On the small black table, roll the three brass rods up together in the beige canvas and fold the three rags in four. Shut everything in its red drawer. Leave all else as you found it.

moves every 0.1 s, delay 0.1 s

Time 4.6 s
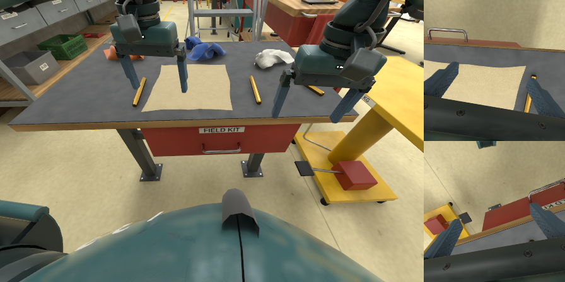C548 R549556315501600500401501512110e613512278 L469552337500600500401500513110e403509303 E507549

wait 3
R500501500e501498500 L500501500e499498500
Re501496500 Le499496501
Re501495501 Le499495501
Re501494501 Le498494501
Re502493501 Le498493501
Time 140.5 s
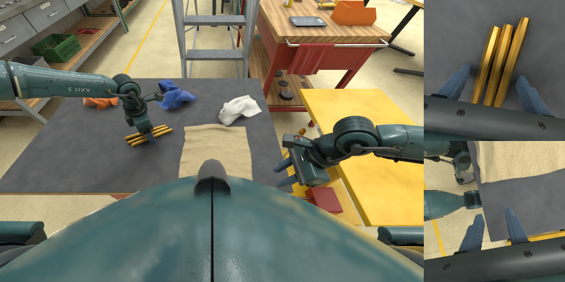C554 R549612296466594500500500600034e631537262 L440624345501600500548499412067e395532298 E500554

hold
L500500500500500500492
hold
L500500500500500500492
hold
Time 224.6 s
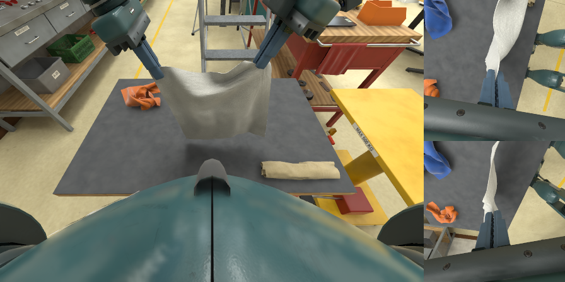C554 R525545332464593500535514407002e602492284 L472551331532595500501500400002e398490282 E500554

R501503497497508501500 L499492496500500506500
R501503497497508501500 L500493497500500505500
R501502498497506501500 L500495498500500504500
R500501499 L500497499500500503500
R500501500500501500500
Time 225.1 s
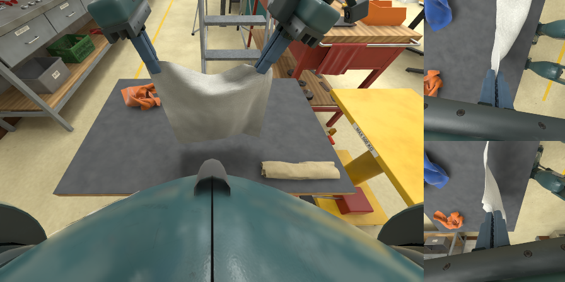C554 R526547330462593500520508402002e604492282 L471547330521598501501501400002e402486281 E500554

R500500500500501500500
hold
hold
hold
hold
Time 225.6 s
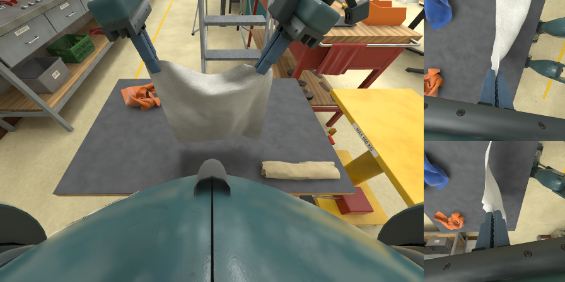C554 R526547330462593500520508402002e604492282 L471547330520598501501500400002e403486281 E500554

hold
hold
hold
hold
hold
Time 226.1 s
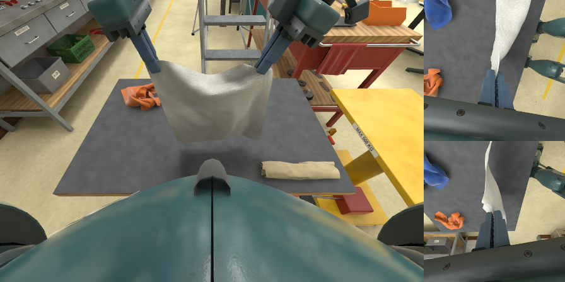C554 R526547330462593500520508402002e604492282 L471547330520598501501500400002e403486281 E500554

R500501498 L500500498
R499504491 L498503491
R498507484499501501500 L495505484500500501500
R498508481499502501500e507498491 L494506481500500502500
R498509480499502501500e506497490 L494507480499500502500
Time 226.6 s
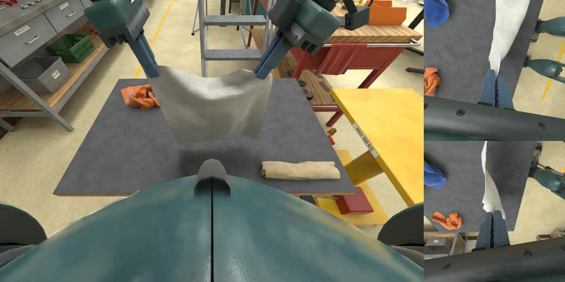C554 R525549326462592500519508402002e605492281 L470548326520598501501500400002e401486279 E500554

R498509480499502502500 L494507480499500502500e489506495
R498509481499502502500 L494507481500500502500e488507495
R497509481499502501500 L495507481500500502500
R497509480499502501500 L495507480500500502500
R498509480499502501500 L494507480
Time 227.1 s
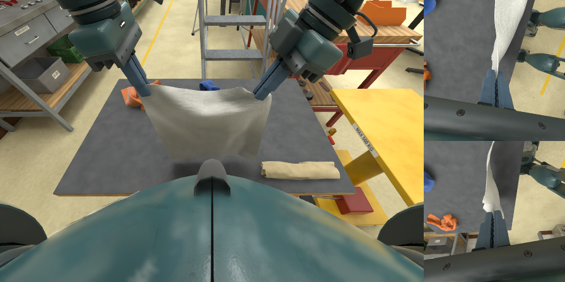C554 R524554314459591500515506401002e610492275 L467552314516599500501500400002e394488274 E500554

R498509483499501501500 L495508482499500502500e491506495
R499514493499501501500 L497512492e494510504
R500518503 L499517504
R500520509 L499520509
R500520511 L499521510
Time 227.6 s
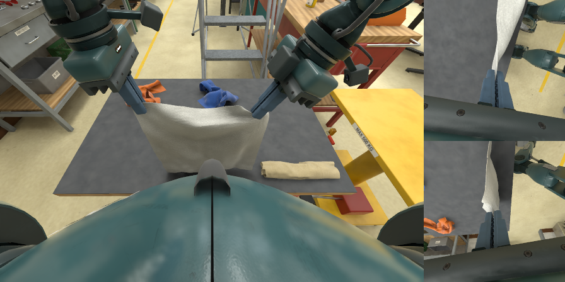C554 R523560310457591500513506401002e611493275 L465558310514599500501500400002e392491275 E500554

R500521515 L500521515
R500521520 L500521521
R500522523 L499522523
R500521523 L500521523501500500500
R500521523 L500521523
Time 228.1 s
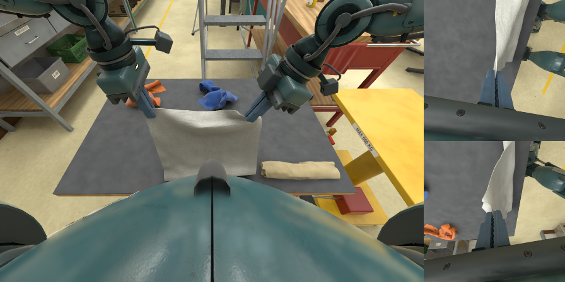C554 R523573320458591499513505401002e607499285 L465571320514599499501499400002e395496284 E500554

R500521523e496519517 L499521523e504517517
R500521523e496521517 L499522523e504519516
R500521523 L499521523
R499519523 L500520522
R500518523 L500519522
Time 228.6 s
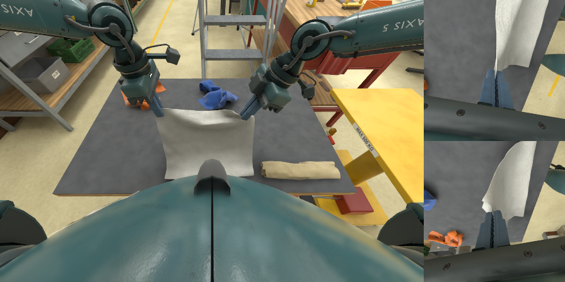C554 R523583331458591499513505401002e604506292 L465581331514599500501500400002e398503291 E500554

R500518523 L499519523
R500519523 L499518523
R499519523 L500518523
R500518523 L500518523
R500518523 L500518522
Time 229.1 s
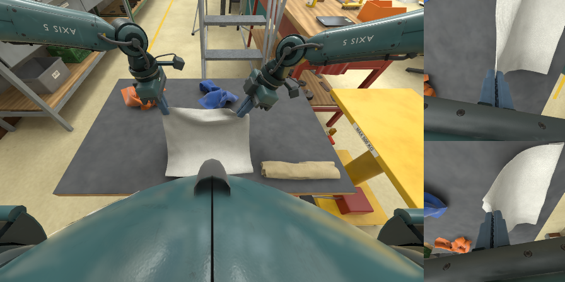C554 R523595345458591499514505401002e597516301 L465592345514599500501500400002e404512300 E500554

R500517521 L499517521
R500511513 L499510513
L500503504
hold
hold
